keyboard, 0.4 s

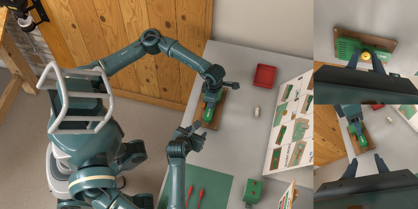R 39 1422 642, 35 70 62, 88 -1 -48, 50. L 107 1474 802, -2 100 0, -31 -1 -95, 37. Base. Camera 1532, -7 88 47, 100 8 0

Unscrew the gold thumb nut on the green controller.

L> q1 x37
